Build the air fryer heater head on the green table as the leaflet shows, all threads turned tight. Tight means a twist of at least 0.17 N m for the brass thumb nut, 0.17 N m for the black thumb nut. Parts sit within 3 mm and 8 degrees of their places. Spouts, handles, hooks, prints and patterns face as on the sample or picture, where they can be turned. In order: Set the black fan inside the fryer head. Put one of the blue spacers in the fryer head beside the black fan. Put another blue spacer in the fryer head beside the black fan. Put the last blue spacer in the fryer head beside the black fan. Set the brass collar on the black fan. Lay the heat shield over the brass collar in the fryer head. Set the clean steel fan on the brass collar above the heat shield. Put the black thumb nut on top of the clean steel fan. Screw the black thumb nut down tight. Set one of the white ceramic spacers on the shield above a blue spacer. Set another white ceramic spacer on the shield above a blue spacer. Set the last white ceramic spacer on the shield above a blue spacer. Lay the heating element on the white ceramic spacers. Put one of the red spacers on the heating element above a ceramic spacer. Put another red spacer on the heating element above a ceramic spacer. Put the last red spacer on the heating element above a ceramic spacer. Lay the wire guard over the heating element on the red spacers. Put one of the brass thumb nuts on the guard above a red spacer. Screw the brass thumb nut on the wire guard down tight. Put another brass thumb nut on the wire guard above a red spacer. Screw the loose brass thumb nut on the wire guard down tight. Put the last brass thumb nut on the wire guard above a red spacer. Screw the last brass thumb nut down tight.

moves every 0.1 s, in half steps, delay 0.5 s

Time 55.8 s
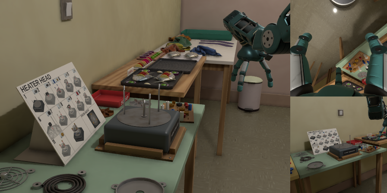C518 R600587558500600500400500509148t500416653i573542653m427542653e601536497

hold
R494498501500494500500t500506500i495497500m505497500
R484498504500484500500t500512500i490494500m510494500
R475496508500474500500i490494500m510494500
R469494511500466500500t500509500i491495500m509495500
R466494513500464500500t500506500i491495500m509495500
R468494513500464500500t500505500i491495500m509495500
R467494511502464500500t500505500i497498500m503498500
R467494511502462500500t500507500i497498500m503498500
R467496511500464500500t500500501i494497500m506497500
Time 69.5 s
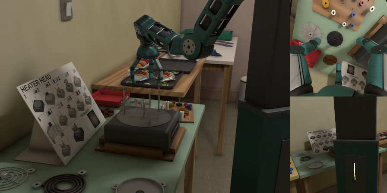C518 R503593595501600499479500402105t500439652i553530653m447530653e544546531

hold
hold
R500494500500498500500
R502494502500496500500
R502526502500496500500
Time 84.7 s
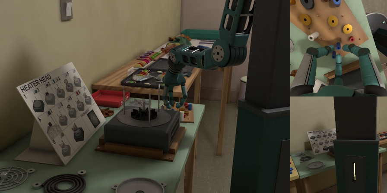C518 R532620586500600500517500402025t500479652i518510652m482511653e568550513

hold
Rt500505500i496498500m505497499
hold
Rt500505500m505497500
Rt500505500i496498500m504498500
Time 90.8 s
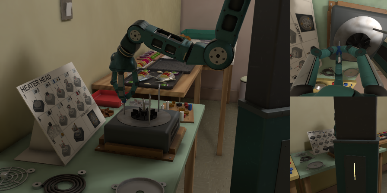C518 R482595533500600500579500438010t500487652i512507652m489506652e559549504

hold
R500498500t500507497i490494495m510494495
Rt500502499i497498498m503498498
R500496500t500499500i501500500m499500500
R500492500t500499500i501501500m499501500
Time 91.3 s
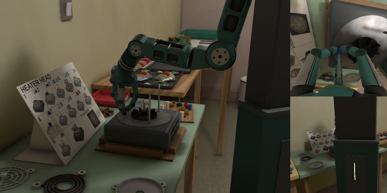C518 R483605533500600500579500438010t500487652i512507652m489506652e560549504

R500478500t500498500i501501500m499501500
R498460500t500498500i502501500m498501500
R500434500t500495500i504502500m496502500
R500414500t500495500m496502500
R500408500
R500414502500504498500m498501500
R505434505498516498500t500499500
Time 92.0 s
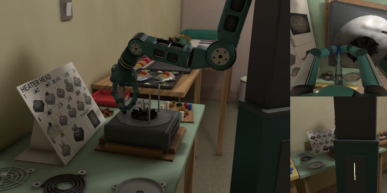C518 R483602533500600500579500438014t500485652i514508652m487508652e560549504

R508456513498528500500
R518482524500534500500
R525500533500536500500
R532520540500536498500
R535532545500536498500
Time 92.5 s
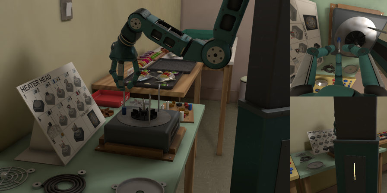C518 R483582533500600501578501437023t500480652i518510652m483510652e556548505

R537538547502536500500
R537538547502536500500
R537536547500536500500
R538536549500536500500
R538538549500536500500
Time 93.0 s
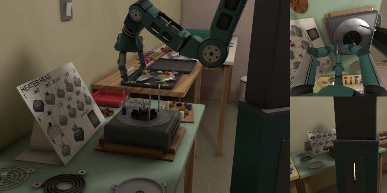C518 R488578540499600500556500417024t500479652i518510652m482510652e555548506

R537538547502536498500
R537538547502536498500
R535536547502536500500
R538536549500536500500
R537536547500536500500
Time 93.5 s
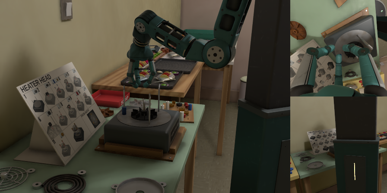C518 R498587553499600499526500404024t500479652i518510652m482510652e559549507

R537536547502536500500
R537538547502536500500
R538538549500536500500
R537536547500536500500
R532538542502536500500
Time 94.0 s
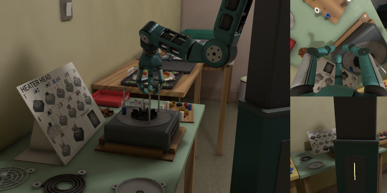C518 R508598565500600499493499400024t500479652i518510652m482510652e560549510

R528538536502534500500
R518534524500526500500
R510526511500518498500
R503514504
R500504500502502500500
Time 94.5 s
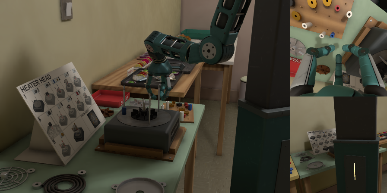C518 R518608578500600499461499408024t500479652i518510652m482510652e558548516

hold
hold
R500514498
R500528498
R500536500
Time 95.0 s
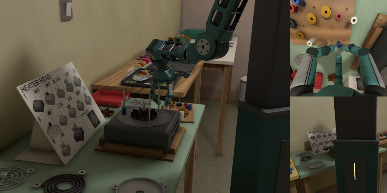C518 R522615583500600500443500418024t500479652i518510652m482510652e555546521

R498536500
R500532500
R500524500
hold
R500504500
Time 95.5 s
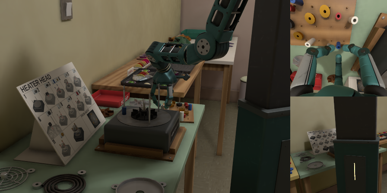C518 R522618583500600500443500418024t500479652i518510652m482510652e555546521

hold
hold
Rt500502500i498499500m502499500
Rt500505500i496498500m504498500
hold
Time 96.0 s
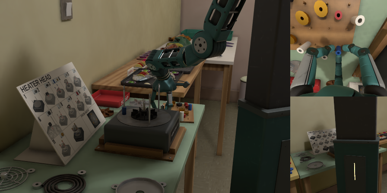C518 R522625583500600500443500418024t500479652i518510652m482510652e554545523

Rt500505500i496498500m504498500
Rt500505500i496498500m504498500
Ri496498500m504498500
Rt500499500i498499500m501500500
Rt500503498i495497497m505497497
Rt500508496i490494494m510494494
Rt500512495i487492492m514492492
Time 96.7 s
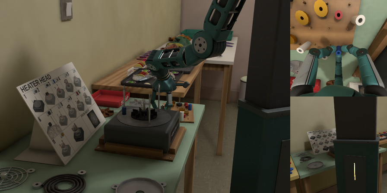C518 R522625583500600500443500418016t500484652i514508652m486508652e553545523

R500496500t500511495
R500480500500496500500m513492492
R500460498500490500500t500509495
R501444494500480500500
R499436490500468500500
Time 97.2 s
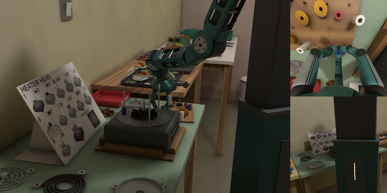C518 R522625583500600500443500418011t500486652i512507652m488507652e553545523

R498434484498462500500
R497434478500462500500
R496438472500462500500
R493442469500462500500
R493444463500462500500
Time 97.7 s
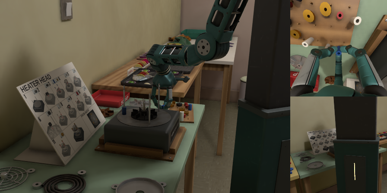C518 R522618583500600501449500414010t500487652i512507652m488507652e556546520

R494446456498462500500
R493448453498462500500
R491450451500462500500
R490452447500462500500
R490454443498464498500
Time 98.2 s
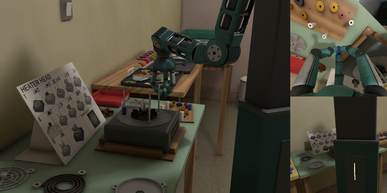C518 R521601577500600501481500402010t500487652i512507652m488507652e563549512

R490454443498464498500
R489454441498462500500
R489454441500462500500
R491456441500462500500
R490462445498462500500
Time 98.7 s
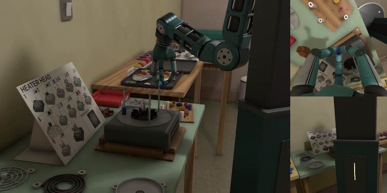C518 R518587564500600501516501401010t500487652i512507652m488507652e569551505

R491470453498464500500
R493490467498470500500
R497506480498478500500
R499510492
hold
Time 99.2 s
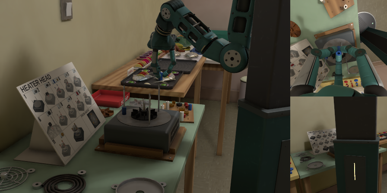C518 R516575548500600501549501413010t500487652i512507652m488507652e572551501

hold
R500500502500500500500
hold
hold
R500508502
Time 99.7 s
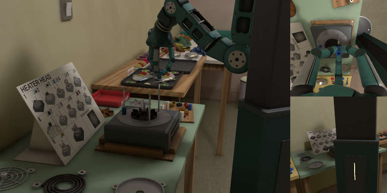C518 R514573540500600500568500427010t500487652i512507652m488507652e574551500

R501518506
R501520504
R500518502
R500514500
R500512500
R500512500
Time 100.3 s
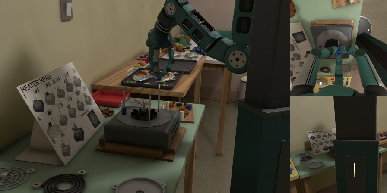C518 R514574541500600500568500427010t500487652i512507652m488507652e574551500

R500512500
hold
hold
hold
R500522500
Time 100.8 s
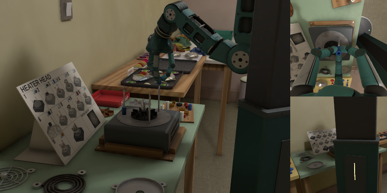C518 R514578541500600500568500427010t500487652i512507652m488507652e576551499

R500544500
R502562500
R500568500i488494493m513491492
R500572500m513491492
R500570500m513491492
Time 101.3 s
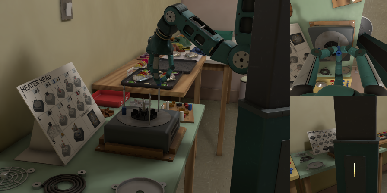C518 R514580541500600500568500426010t500487652i512507652m488507652e577551498

R500558500m513491492
R500544500m513491492
R500524500m513491492
Rm513491492
Rm513491492
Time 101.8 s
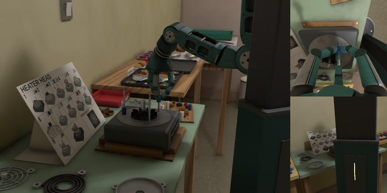C518 R514597541500600500568500427010t500487652i512507652m488507652e582551496

Rm513491492
Rt500507496i491495495m510493494
R500498500t500502499i497498499m503498499
Rt500499500i501500500m499500500
R500496500t500499500i501501500m499501500
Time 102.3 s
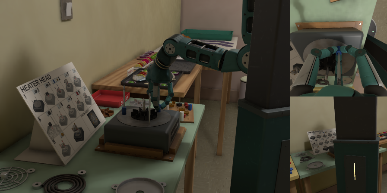C518 R514605541500600500568500426010t500487652i511507652m488507652e583551495

R500492500t500498500i502501500m499501500
R500476500t500498500m498501500
R500456500t500495500i504502500m496502500
R500430500
R500410500t500496500i503502500
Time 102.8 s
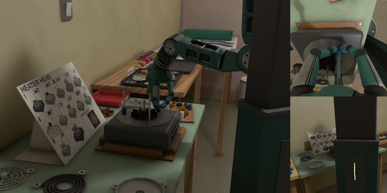C518 R514604541500600500568500426012t500486652i513507652m487508653e583551495

R500406500500502500500
R500414502500506500500
R506436511500518498500
R514460524498530498500
R524490541498538498500
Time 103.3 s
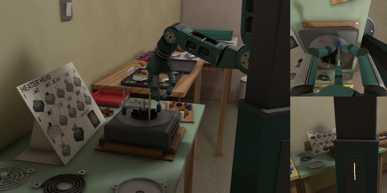C518 R514595541500600500568500426020t500481652i516509652m484509652e582551495

R530516552500538500500
R537532559502538500500
R540538563502538500500
R540540565500538500500
R538540567500538500500
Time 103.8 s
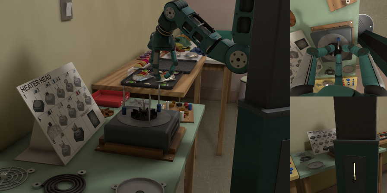C518 R516576544500600500558500419024t500480652i517510652m482510653e575551499

R538540567502538498500
R540540565502538498500
R540540563502538500500
R540538565502538500500
R540538565502538500500
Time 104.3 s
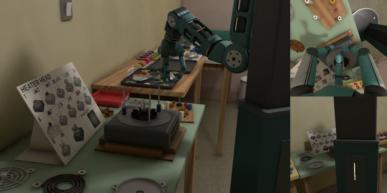C518 R526585561499600499523499403024t500479652i517510652m482510653e574551500

R538540565502538500500
R538540565500538500500
R540540565500538498500
R540538565502538498500
R538540563502538500500
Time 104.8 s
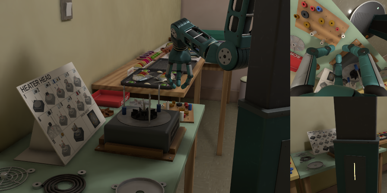C518 R537595578500600500488499401024t500479652i517510652m482510653e571551506

R535540558502536500500
R530540550502532500500
R519536534502526500500
R511528517500518500500
R505516503500510498500
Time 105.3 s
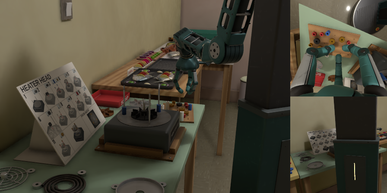C518 R547606595500600499454499411024t500479652i517510652m482510653e567548518

hold
hold
hold
R498514500
R498528500
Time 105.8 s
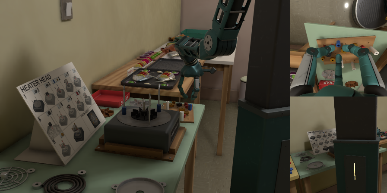C518 R553615605500600499435499424024t500479652i517510652m482510653e564544530

R498536500
R500536500
R500530500
R500524500
R500514500
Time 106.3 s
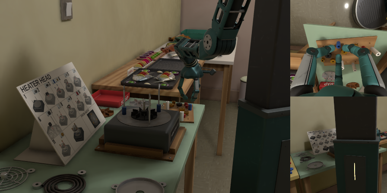C518 R553617605500600500434500425024t500479652i517510652m482510653e564544531

hold
hold
hold
Rt500504500i496498500m505497500
hold
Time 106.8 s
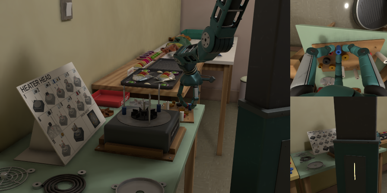C518 R553625605500600500434500425024t500479652i517510652m482510653e562542534

Rt500504500
Rt500504500i496498500m505497499
Rt500504500i496498500m505497500
Rt500504500i496498500
Rt500502499i497498498m504498498
Rt500506497i491495495m509495494
Rt500510494i487492491m514492490
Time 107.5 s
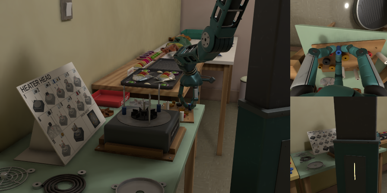C518 R553625605500600500434500425015t500484652i514508652m487508653e562542534

hold
R500490498500498500500m512493492
R499472496500494500500i488493493
R494456487500486500500
R483450470500476502500i489493494
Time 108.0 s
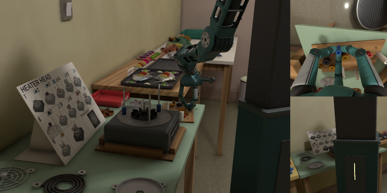C518 R553625605500600500434500425011t500485652i512507652m489506652e562542534

R475450451500468500500
R471452440500464500500
R468454434500464500500
R468456432500464500500
R468454434498464500500
